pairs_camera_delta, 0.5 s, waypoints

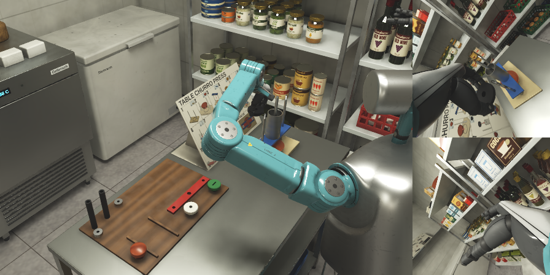R 653 -420 1325, -81 -37 46, 58 -46 67, 96, tips 15 -12 123, 21 106 124, 4 106 125. L 178 -103 1363, -15 73 67, -54 51 -67, 50, tips 15 -14 124, 24 -79 125, 6 -80 125. Base. Camera 991, 0 -81 -59

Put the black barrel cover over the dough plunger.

R: position x=+0 y=+0 z=+0 rotation rx=+0.0 ry=-0.1 rz=-0.1 | L: position x=+78 y=-74 z=+39 rotation rx=+0.7 ry=+7.0 rz=+5.1 grip=-14 thumb thumb_x=+0 thumb_y=-22 thumb_z=-4 index index_x=-1 index_y=+11 index_z=-2 middle middle_x=+0 middle_y=+11 middle_z=-3
